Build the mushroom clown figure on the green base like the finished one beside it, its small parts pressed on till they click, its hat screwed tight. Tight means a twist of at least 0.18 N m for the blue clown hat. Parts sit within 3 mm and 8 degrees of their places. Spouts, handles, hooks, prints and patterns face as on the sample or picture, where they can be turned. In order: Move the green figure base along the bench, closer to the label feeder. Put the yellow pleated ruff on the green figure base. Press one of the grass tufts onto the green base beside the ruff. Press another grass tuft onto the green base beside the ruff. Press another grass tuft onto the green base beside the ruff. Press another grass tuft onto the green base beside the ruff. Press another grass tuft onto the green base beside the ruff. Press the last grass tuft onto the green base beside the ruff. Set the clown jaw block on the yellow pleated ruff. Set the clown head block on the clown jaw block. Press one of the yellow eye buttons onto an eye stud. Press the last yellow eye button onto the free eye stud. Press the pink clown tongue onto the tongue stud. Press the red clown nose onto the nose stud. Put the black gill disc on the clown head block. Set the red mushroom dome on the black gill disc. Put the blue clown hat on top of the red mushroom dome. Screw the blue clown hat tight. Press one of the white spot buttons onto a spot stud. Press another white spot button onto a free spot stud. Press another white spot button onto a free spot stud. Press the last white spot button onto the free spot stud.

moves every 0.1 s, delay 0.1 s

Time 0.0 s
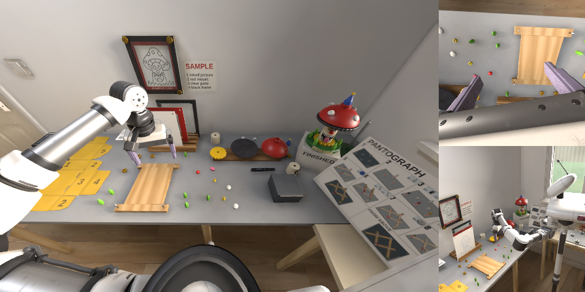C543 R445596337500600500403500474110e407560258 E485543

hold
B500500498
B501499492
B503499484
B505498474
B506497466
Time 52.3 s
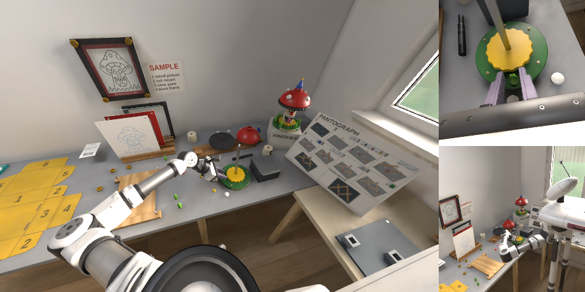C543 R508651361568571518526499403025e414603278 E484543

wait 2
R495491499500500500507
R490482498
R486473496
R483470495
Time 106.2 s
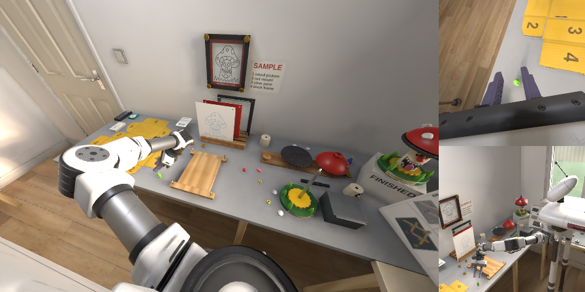C543 R421643366430571490486501599032e432560297 E517543

hold
hold
R499510500
R498520500
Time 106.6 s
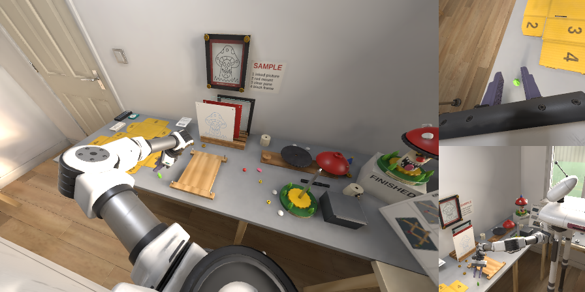C543 R421643366430571490486500599032e432560297 E517543

R497529500
R497529500
R498525500
R499518500
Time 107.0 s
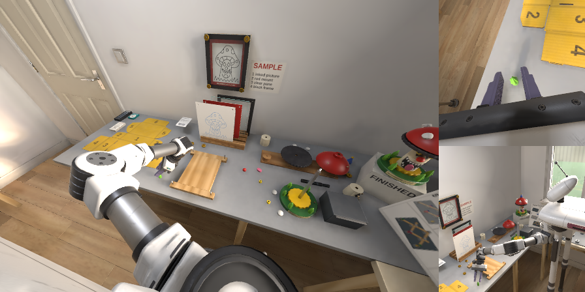C543 R420654366430571490486500599032e432566299 E517543

R500510500
hold
hold
hold
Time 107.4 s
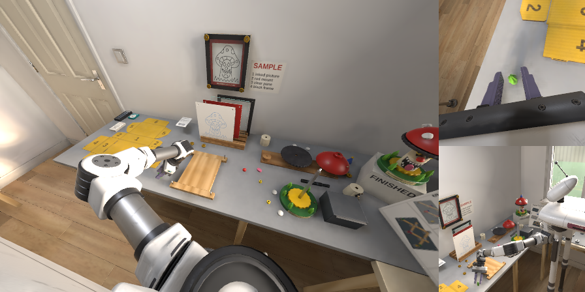C543 R420657366430571490486500599032e433569300 E517543

R500500500500500500468
hold
hold
hold
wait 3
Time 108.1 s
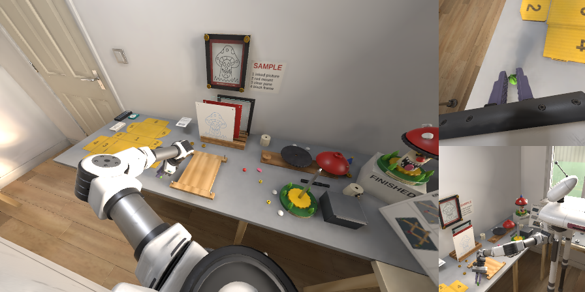C543 R420657366430571490486500599016e433569300 E517543

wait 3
E492500
E470500
E436500
E401500
E374500
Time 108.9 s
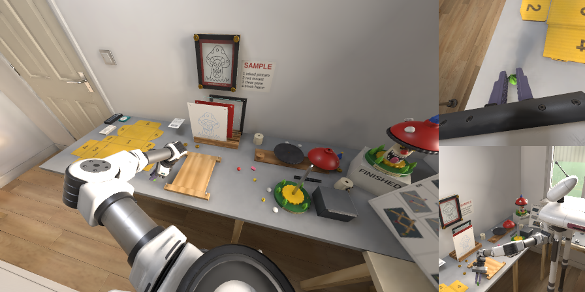C543 R408657359431571484478500597016e427569294 E512543

E364500
E371500
E395500
E432500
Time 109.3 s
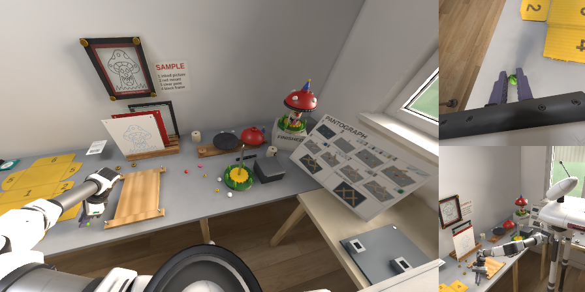C543 R356657297448571452433500574016e404569250 E482543

hold
hold
hold
hold
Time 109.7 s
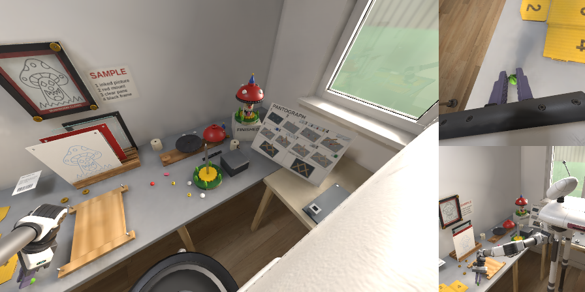C543 R344657262460571442417500556016e401569227 E469543

hold
hold
R500488500500501500500
R500475501500502500500
R501459502500505500500
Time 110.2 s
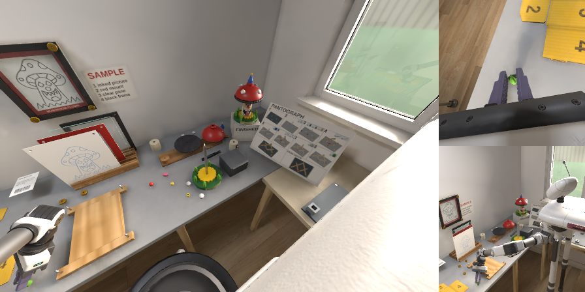C543 R344656262460571441417500556016e402569226 E469543

R504451504500508500500
R509446507500511500500
R515446510500512500500e514468481
R521448514500513500500e515475477
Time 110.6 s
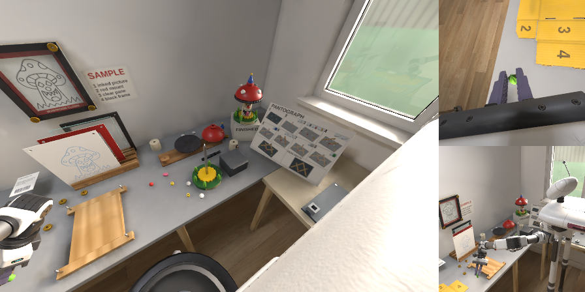C543 R345638263454571446424500565016e405555222 E469543

R526451517500514500500e513485478
R530455520500515500500e512487480
R534459523500516500500e511487485
R538464525500516499500e508494487
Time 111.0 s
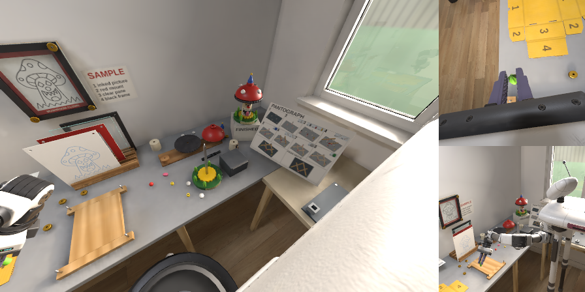C543 R357616271443571458440499580016e411547213 E469543

R542468527499516499500e506494492
R544472528500516500500e504495497
R545475530500516500500e498503500
R547479530500516500500e496504504
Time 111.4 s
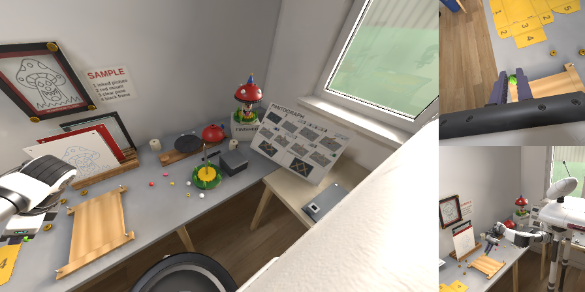C543 R372604280436571470457500590016e414544209 E469543

R548482531500516499500e495500511
R549484531500516499500
R549486532500516499500
R550489532500516500500
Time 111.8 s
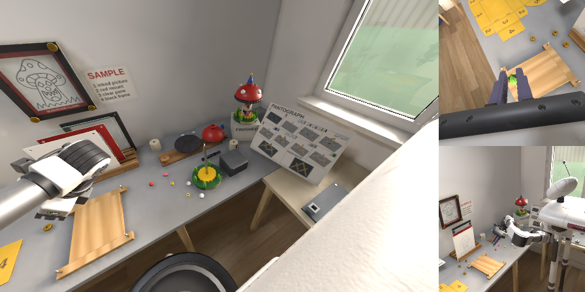C543 R393596293430571487481500598016e412544213 E469543

R551490533500516500500
R551491533500516500500
R551492533500516499500
R552494533500516499500
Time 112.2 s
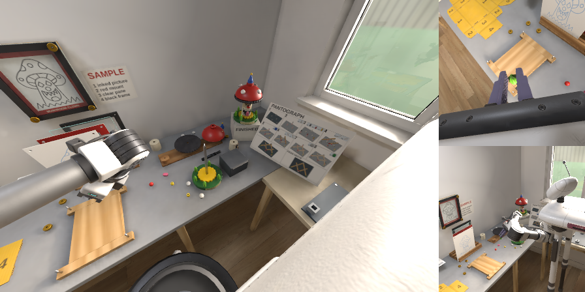C543 R414592305429570502503500600016e410540225 E469543

R552495533500516499500
R552496533500516500500
R552496533500516500500
R552498533500516500500
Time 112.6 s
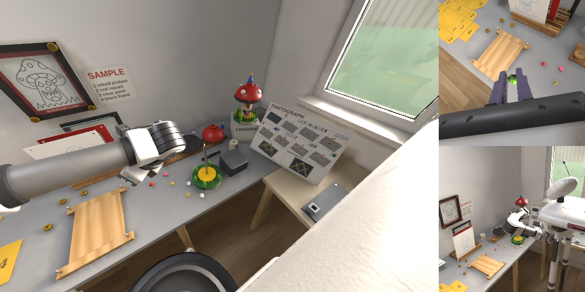C543 R435590318431570518525500597016e410535243 E469543

R552499533500517499500
R553502533500517499500e513497552
R553503533500517499500e510511558
R552507533500517500500e512515558
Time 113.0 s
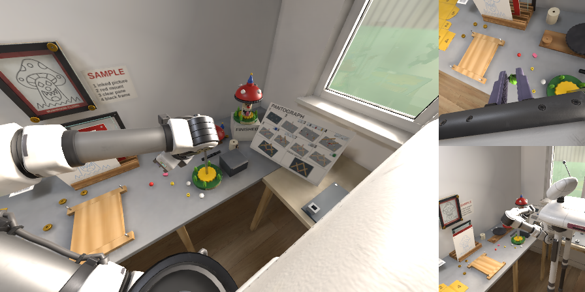C543 R456589331437571533547501589016e415531264 E469543

R552510533501517500500e518510554
R551513532501518500500
R551516532500518500500
R548523532500519499500
